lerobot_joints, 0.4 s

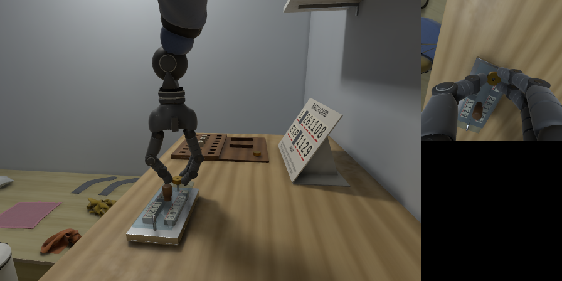R joints 98 109 -129 125 -65 -20 169, 283 -646 862, 0 0 -100, 40 -92 0, 17, tips 0 -20 176, 15 19 178, -15 20 178. Torso joints 840. Base. Camera -299 -848 1122, 94 18 -27, 19 -98 -1
{"j1.pos": 98.3, "j2.pos": 109.4, "j3.pos": -128.7, "j4.pos": 124.7, "j5.pos": -65.3, "j6.pos": -19.7, "j7.pos": 168.5, "grip.pos": 11, "thumb_x.pos": 0.0, "thumb_y.pos": -19.9, "thumb_z.pos": 175.8, "index_x.pos": 15.2, "index_y.pos": 19.3, "index_z.pos": 177.7, "middle_x.pos": -15.2, "middle_y.pos": 19.7, "middle_z.pos": 177.9, "t1.pos": 840.3, "forward.pos": 0.0, "left.pos": 0.0, "turn_left.pos": 0.0}

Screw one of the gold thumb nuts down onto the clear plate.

{"j1.pos": 95.4, "j2.pos": 108.7, "j3.pos": -122.3, "j4.pos": 124.8, "j5.pos": -68.2, "j6.pos": -16.8, "j7.pos": 163.9, "grip.pos": 17, "thumb_x.pos": 0.0, "thumb_y.pos": -23.9, "thumb_z.pos": 175.8, "index_x.pos": 15.2, "index_y.pos": 24.5, "index_z.pos": 177.8, "middle_x.pos": -15.2, "middle_y.pos": 24.4, "middle_z.pos": 178.0, "t1.pos": 840.8, "forward.pos": 0.0, "left.pos": 0.0, "turn_left.pos": 0.0}
